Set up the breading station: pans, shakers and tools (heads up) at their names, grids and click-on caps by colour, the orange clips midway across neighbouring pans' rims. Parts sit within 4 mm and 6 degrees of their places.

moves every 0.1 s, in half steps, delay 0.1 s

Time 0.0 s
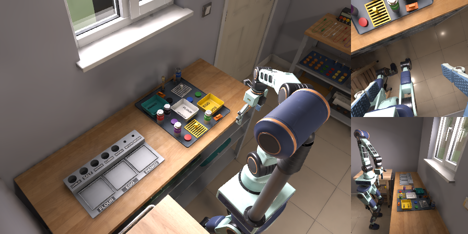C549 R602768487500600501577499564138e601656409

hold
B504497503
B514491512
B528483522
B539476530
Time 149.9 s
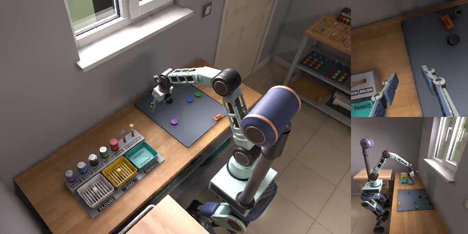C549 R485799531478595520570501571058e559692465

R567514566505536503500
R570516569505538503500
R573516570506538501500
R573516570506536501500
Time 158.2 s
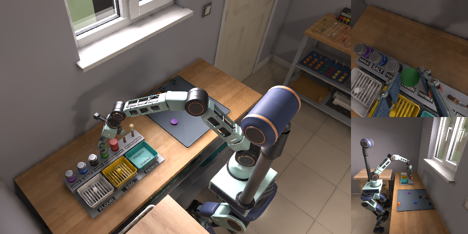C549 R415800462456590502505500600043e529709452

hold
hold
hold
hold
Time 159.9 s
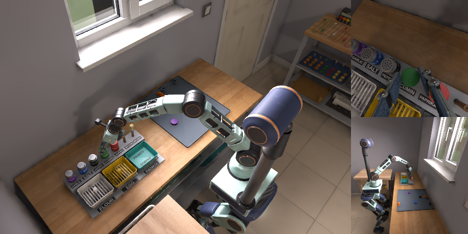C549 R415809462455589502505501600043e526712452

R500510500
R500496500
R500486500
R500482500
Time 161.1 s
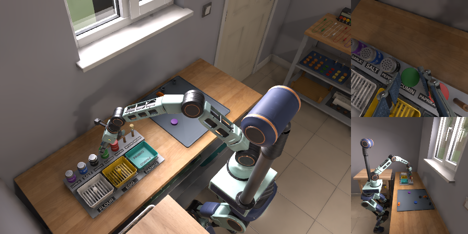C549 R415809462457590502505501600043e526712452

R500500500
hold
hold
hold
R500484500
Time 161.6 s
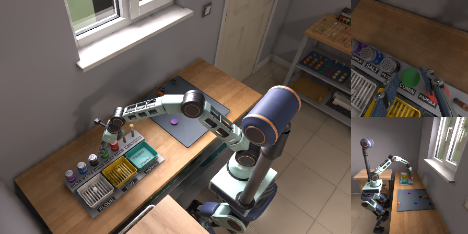C549 R415809462457590502505501600053e526712452

R501466502
R506444508
R514434517
R531434541500502500500
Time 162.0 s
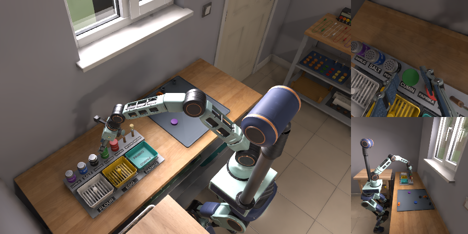C549 R415803462457590502505501600053e528710452

R549448566500504500500
R560466583500510500500
R563480586500514500500
R565492586500516500500
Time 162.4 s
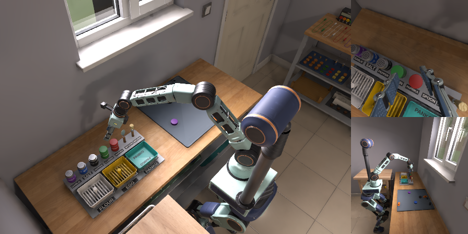C549 R424791475457590503509501600053e538702456

R567500588500518500500
R565504586502518499500
R564508587502518499505
R565510586499518498500
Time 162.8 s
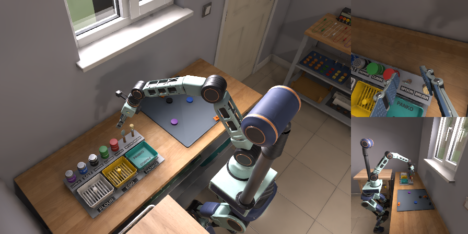C549 R437790491457590508520501598053e547697460

R565510586500518500500
R565512586502516499500
R565512586502516499500
R565512589500518500500
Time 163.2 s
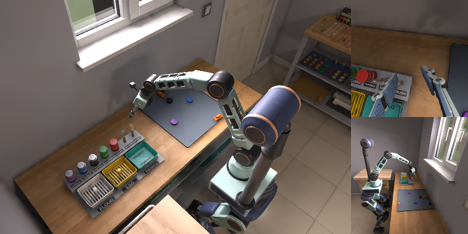C549 R453792512459590515534500594058e553694464

R564510587500518500500
R565510586500518500500
R564512585502518499500
R565512586502518499500
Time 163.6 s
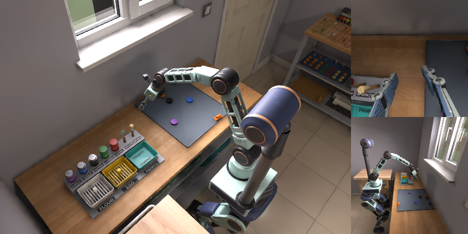C549 R467795532461590520546501589058e558694469

R564512587501518502500
R565514586501518502500
R563520583502516499500
R564528584502518499500
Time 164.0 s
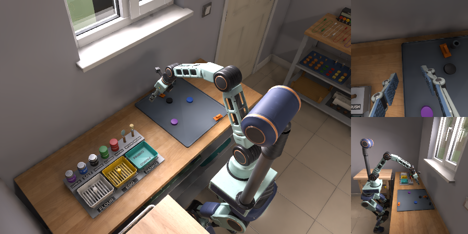C549 R482797550464590525558500582058e562696475

R561534584501518502500
R559546578501516502500
R553556571500512500500
R539564554502508499500
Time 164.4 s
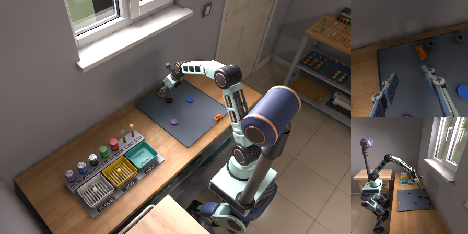C549 R494804566467589530567500575058e564701484

R528568537
R512554518
R504538507
R500518500
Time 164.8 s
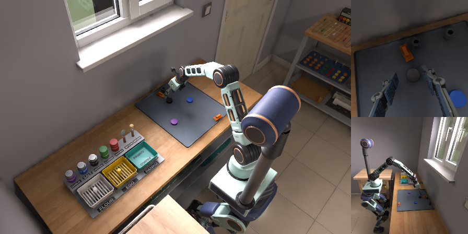C549 R502819577469590531570499571058e563708492

hold
R500500500
hold
R498502501
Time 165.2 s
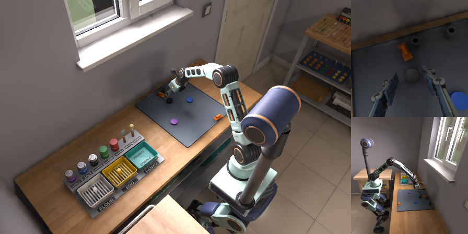C549 R502821577469590532570499571058e563709493

R498512501
R498526504
R498538504500500503500
R498544504
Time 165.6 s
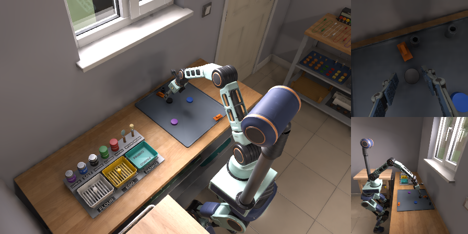C549 R501824578469590532570499571058e562710495

R500538500
R498524501
R500512500
hold
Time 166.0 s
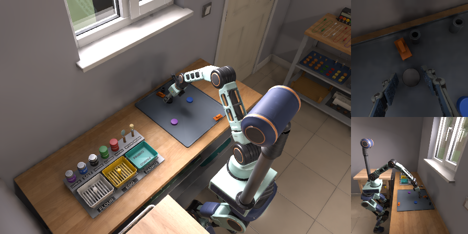C549 R501831578468589532570500571058e562714498

hold
R502500499500500500460
R500500500500500500460
R500500500500500500460
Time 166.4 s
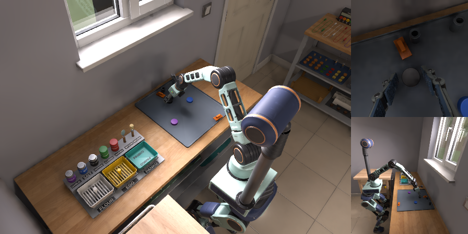C549 R501832578468589532570500571054e562714498

R500500500500500500460
R500500500500500500490
R500500500500500500490
R500500500500500500490
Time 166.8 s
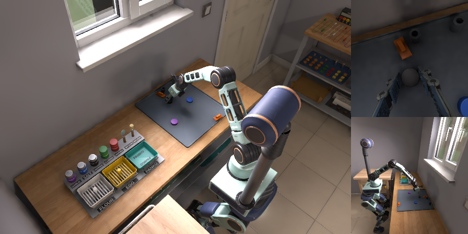C549 R501832578468589532570500571043e562714498

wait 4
R500484500
R499468498
R495446491
R489432483499500498500
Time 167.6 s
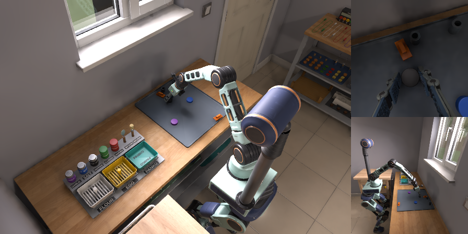C549 R501829578467589532570500571043e563713497

R476424465499498498500
R460424448500496500500
R452436436500492500500
R446446428499488498500
